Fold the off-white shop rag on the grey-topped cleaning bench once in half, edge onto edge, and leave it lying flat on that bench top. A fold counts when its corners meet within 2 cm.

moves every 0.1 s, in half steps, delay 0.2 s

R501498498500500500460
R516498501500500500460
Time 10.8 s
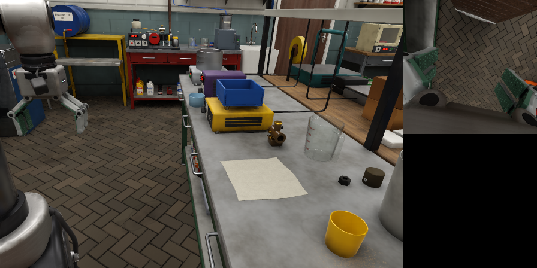C526 R419568385500600500401500486112

R543498509500500500460
R572496518
R595496523501500498460
R609498527501498498468
R613498528
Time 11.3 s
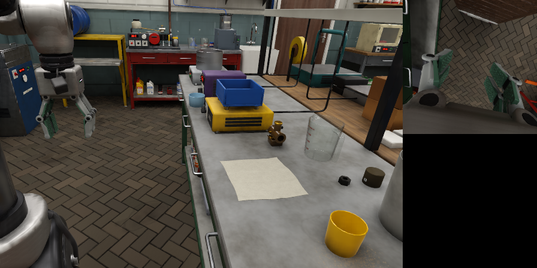C526 R429568388499600500401499486071

R613498528
R611498527
R611500527
R611498527501498496500
R613500528
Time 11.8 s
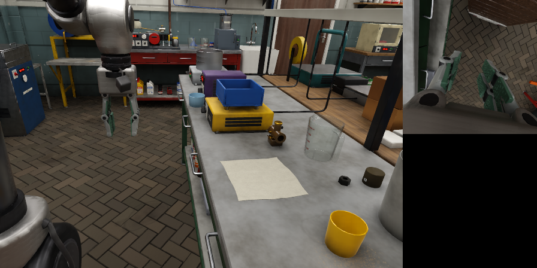C526 R455568395498600500401498485044

R613502528
R611502527
R611502527
R611504527501498498500
R611506527
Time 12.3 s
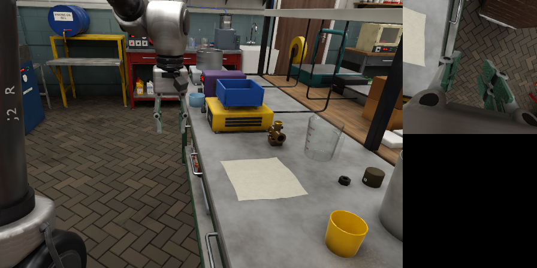C526 R487569403499600500401499484044

R609508527
R609510527
R609514527
R609516527501498498500
R608518529
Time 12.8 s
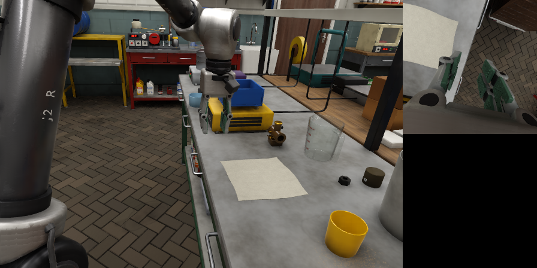C526 R516571411499600500401499483044

R606522528
R605528526
R603532525501498496500
R601540526
R597548525
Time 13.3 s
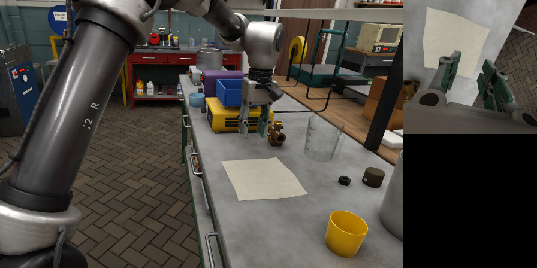C526 R544578418499600500402499482044

R593558524
R585566522
R570566517
R550560513501498498500
R531540507
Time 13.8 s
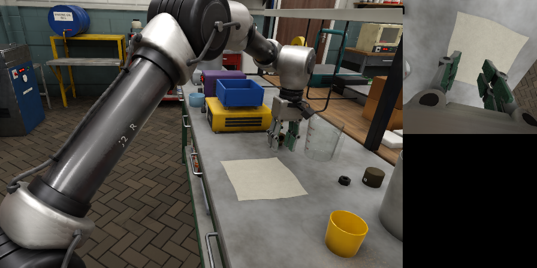C526 R569593425499600500402499481044

hold
R500500500
R496496499
hold
hold
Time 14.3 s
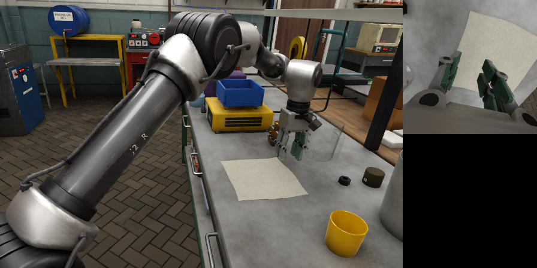C526 R575600426500600500402500481044

hold
R497492497
hold
hold
hold
R507520504
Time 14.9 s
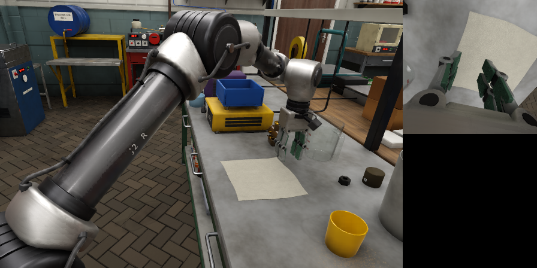C526 R574600426500600500402500481044

R515544511500502500500
R517562512
R514560508
R507554504
R504544501
R499530498
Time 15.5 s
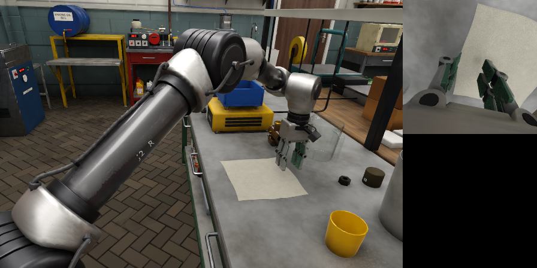C526 R578611429500600499402500482044

R499518498
hold
R499512498
hold
hold
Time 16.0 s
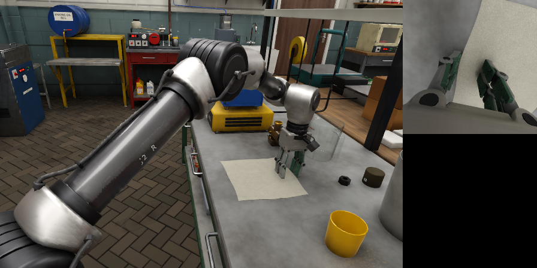C526 R578618429499600500402499481044

R499506498501502498460
R499500498501502498460
R499500498501500496490
R497500497501500496460
R497500497501500498460
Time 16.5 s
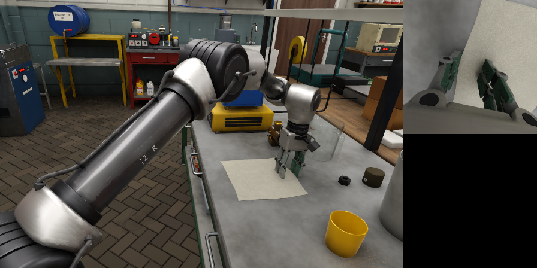C526 R579618429499600500402499482044

R499502498501500498490
R499502498501500498490
R499502498500500500490
R499500498500500500495
R499502498500500500490
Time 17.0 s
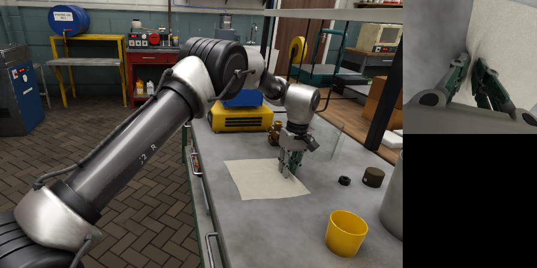C526 R578618429500600500402500482019

R497502497501500498490
R499498498501500498495
hold
hold
hold
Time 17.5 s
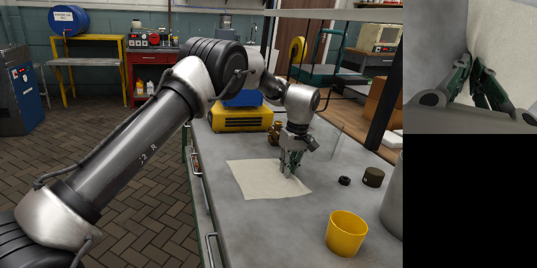C526 R579618429500600500402500482013

hold
hold
hold
hold
R490476497
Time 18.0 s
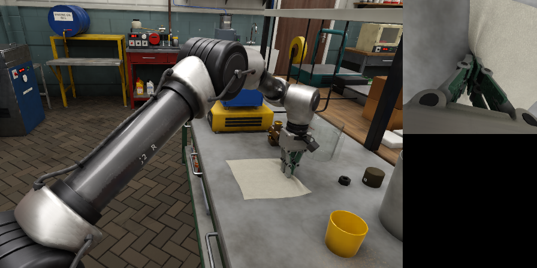C526 R579618429500600500402500482002

R483452495501500498500
R471434493503500484500
R457434491505502470500
R442438491505502462500
R435450488505500462500
R431466487507500462500
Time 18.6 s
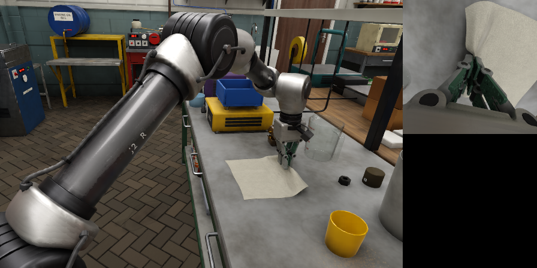C526 R573608428510599502402511483002

R431482487507500462500
R435498487507500462500
R439512488507500462500
R445522489507500462500
R449530491507500462500
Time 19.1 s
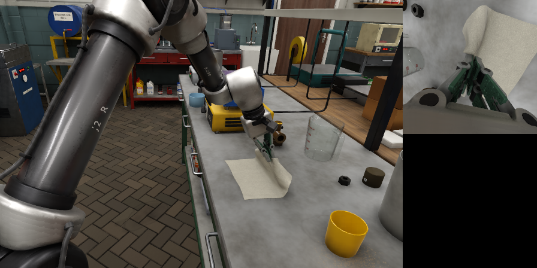C526 R557601425544590507412544485002

R459536490507500462500
R469538493509500463500
R479536494509500463500
R482530497509498465500
R488516498504498478500
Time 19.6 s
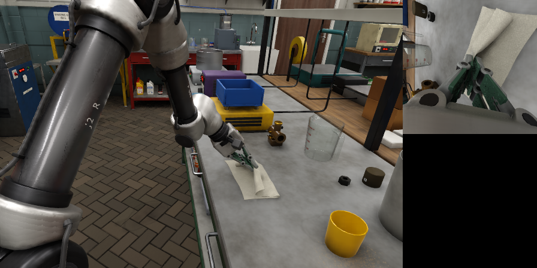C526 R544610423571569511432572488002

hold
hold
hold
R501496498501500498500
R501492498500502506540
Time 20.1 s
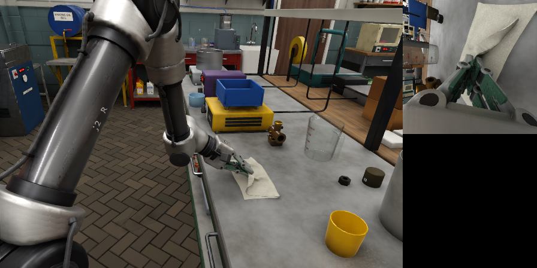C526 R542614423581557514444582490002

R501484496496502522540
R503480497494500534540
R504484499495500538540
R504492501495500538539
R502496501493500538500
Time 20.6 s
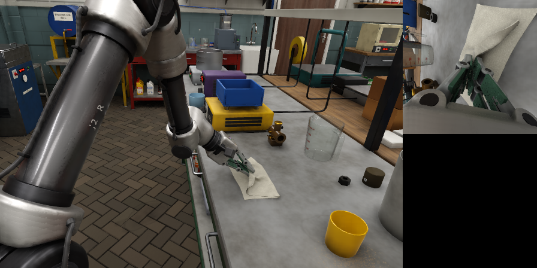C526 R543612423573567512434574489011

R502496499493500536500
R504498499493500536500
R505502497493500536500
R503504497493500538500
R499506498493502538500
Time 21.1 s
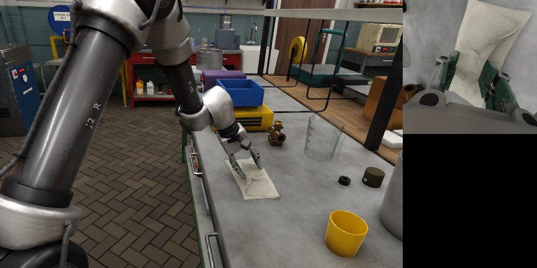C526 R544612423549587508414550486050

R494506498493502538500
R491506495490500539500
R490500493490500539500
R489498495493500531500
R491496495497500516500
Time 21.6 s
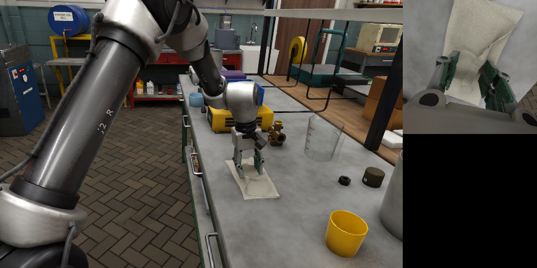C526 R544614423514599503402515484050

hold
hold
hold
hold
hold
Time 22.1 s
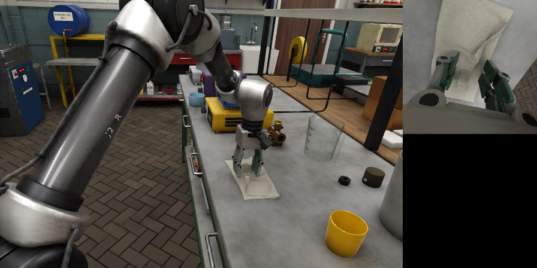C526 R542614423500600501401500483050

R501498496
hold
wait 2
R498482499500490500500
R497468503500480500500
R493458517500472500500
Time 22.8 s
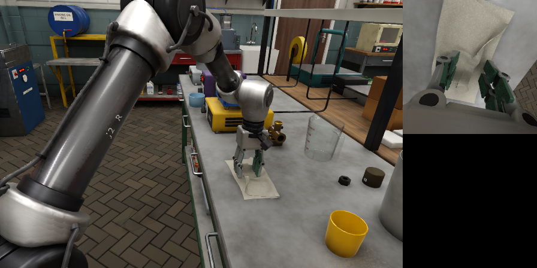C526 R543614423500600500401500483050

R489458528500466500500
R488470540500462500500
R485484548500462500500
R484498552500462500500
R485504550500462500500
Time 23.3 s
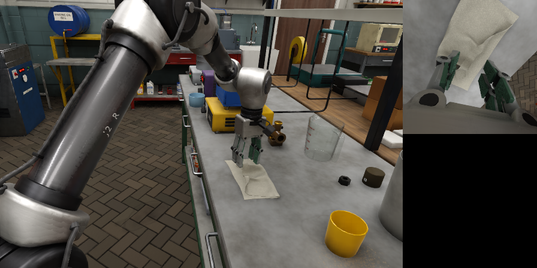C526 R541606429500600500409500458050

R487508542500468500500
R490508533500476500500
R493502517502486501500
hold
hold
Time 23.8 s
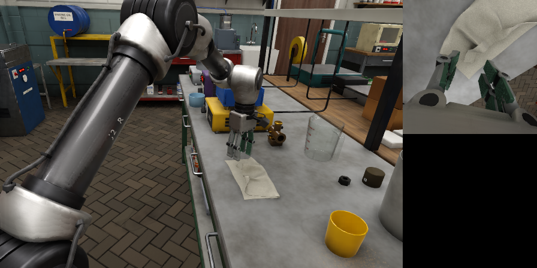C526 R539608440500600500424500434050

hold
R500512500500500500472
R499526502
R499532502
R498528499
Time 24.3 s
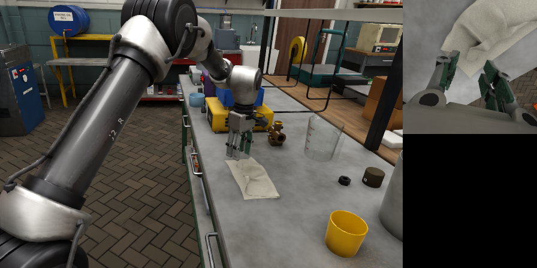C526 R538609442500600500427500431050

R499522498
R499514498
R499506498
hold
hold
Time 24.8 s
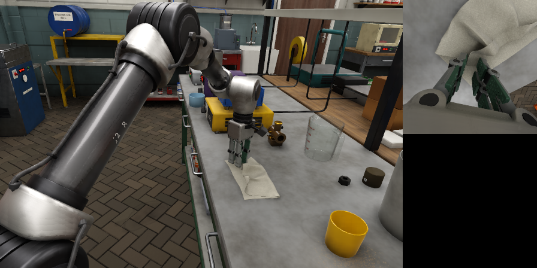C526 R538617442500600500427500431022

hold
R499496498500500500490
R499496498500500500490
R499496498500500500490
hold
R498496499500500500494
R498496499500500500494
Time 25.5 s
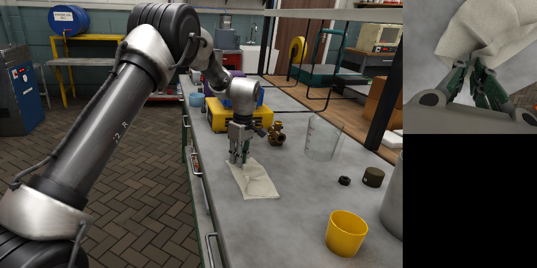C526 R538617442500600500427500431012

hold
R499496498500500500495
hold
hold
hold
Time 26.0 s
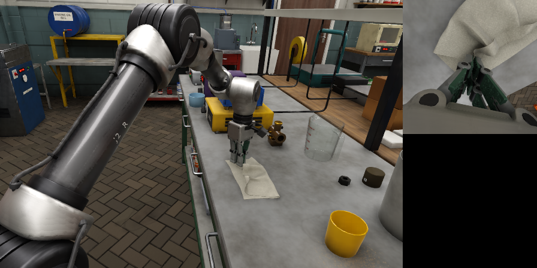C526 R538617442499600500427499431002

hold
R496486499503508497500
R496474501506516494500
R491466508510526488500
R490470512510530486500
R488478511508526486500
R489486509508520488500
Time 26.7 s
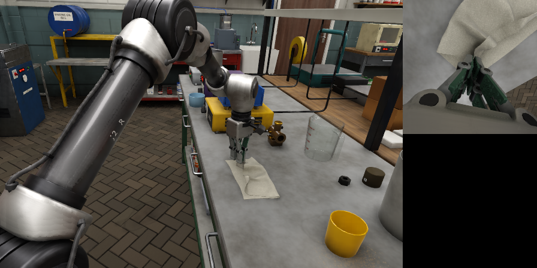C526 R538614443504600503420505440002

R489492509508518488500
R488492507506518487500
R483496509507520483500
R476502509509524476500
R475506507511526472500
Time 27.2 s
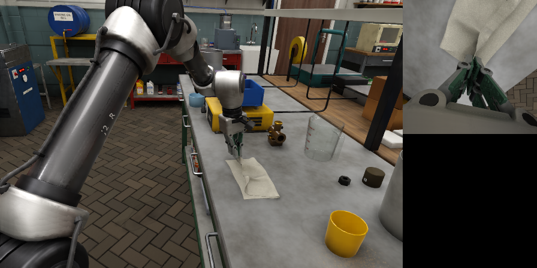C526 R535611446516598508411518457002

R475510505511524472500
R479512502508520473500
R481512500508516475500
R488506498505510483500
hold
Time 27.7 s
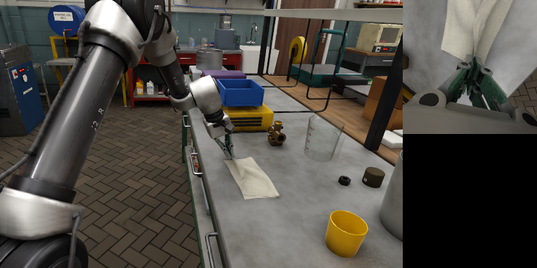C526 R530614448540591509411541478002

R499496498502500499500
hold
hold
R502492494496500513540
R504488493494500525540
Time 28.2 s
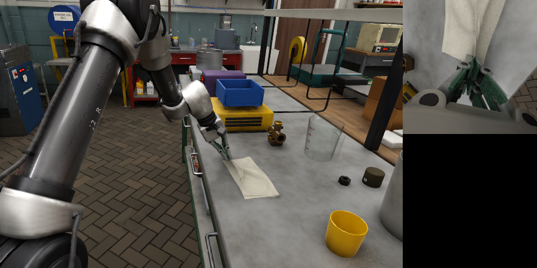C526 R528615448547588510414548483002

R504490493495500532540
R504494495492502533540
R504496495491502535540
R503498497493500536532
R503496497493500536500
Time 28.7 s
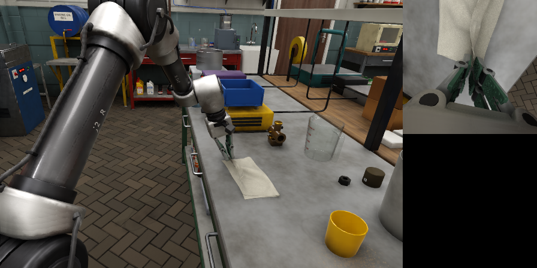C526 R529614447528596506406529482018

R503492497492500533500
R504478493496498522500
R509462484
R520456462499498502500
R533462441
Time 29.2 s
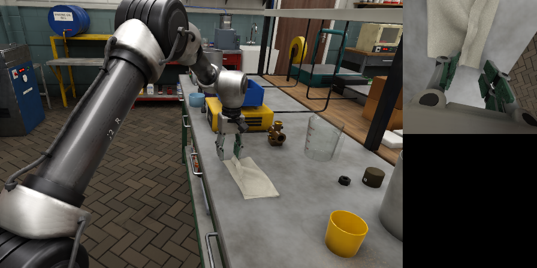C526 R530613447501600500402501480050

R541478427
R536494423
R525506432
R513510450
R504506472
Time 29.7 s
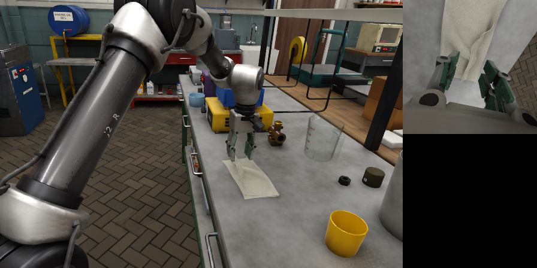C526 R538606434500600500402500479050

R501500490
hold
hold
hold
R499496498
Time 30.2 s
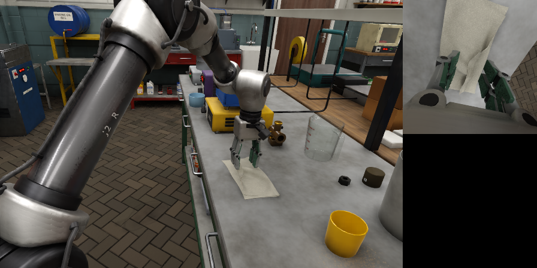C526 R541608426500600500402500479050

R496506501
R488522505
R475528505
R461520497
R453512490
R453510490
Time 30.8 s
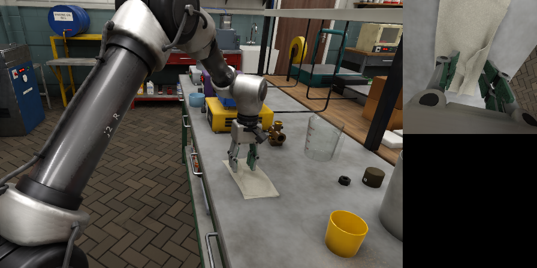C526 R538612427500600500402500479050

R461512490
R469512491
R479508494
R487502494
R493490496
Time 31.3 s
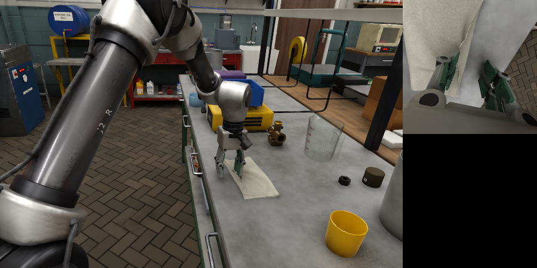C526 R528617425500600500402500479050

R496472499
R498456499
R502448499
R504456499
R502476499
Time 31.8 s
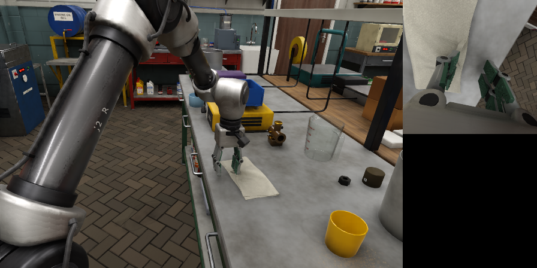C526 R526613425500600500402500479050

R501492498
hold
hold
R507518492
R512540487
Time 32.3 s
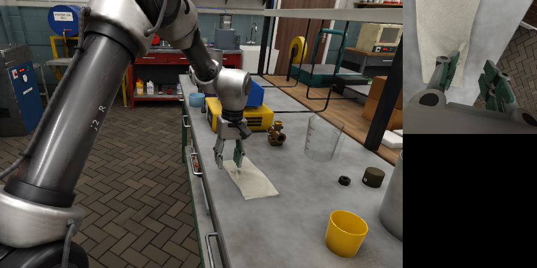C526 R527608425500600500402500479050

R505546489
R494534494
R489518497
hold
hold
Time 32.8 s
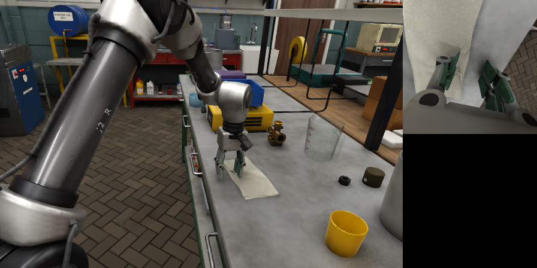C526 R528617423500600500402500479050

hold
R497474497
R494450494
R488422492
R485406489
R479396487
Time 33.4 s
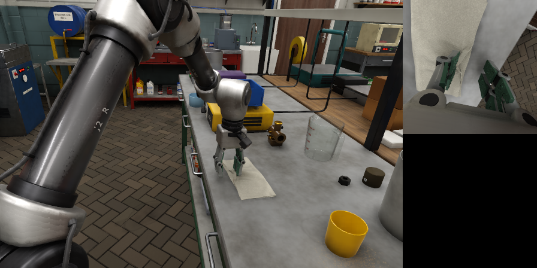C526 R528614423500600500402500479050

R476400484
R474414484
R475434486
R484462491
hold
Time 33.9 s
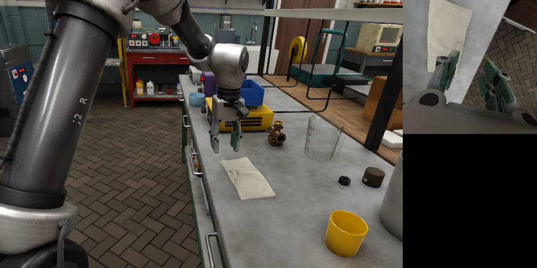C526 R522589419500600500402500479050

hold
hold
hold
hold
hold
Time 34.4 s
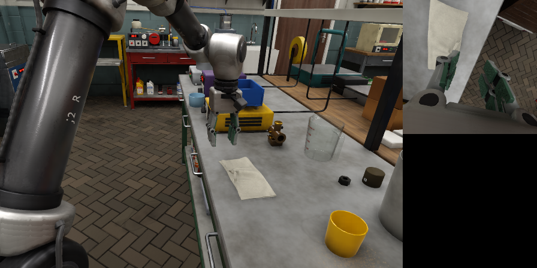C526 R520585419500600500402500479050

hold
hold
hold
hold
hold
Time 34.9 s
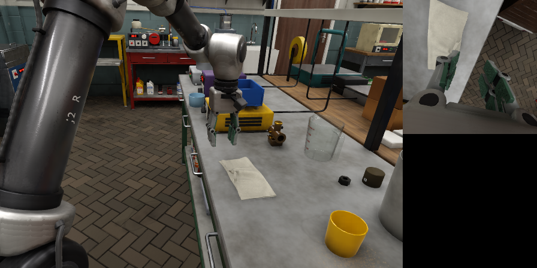C526 R520585419500600500402500479050

hold
hold
hold
hold
hold
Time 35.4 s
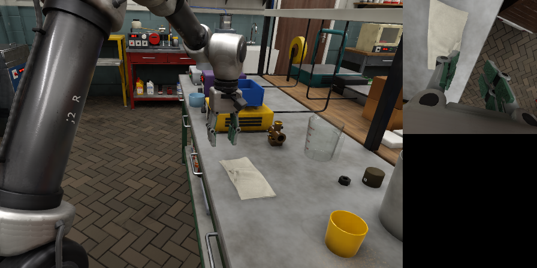C526 R520585419500600500402500479050

done
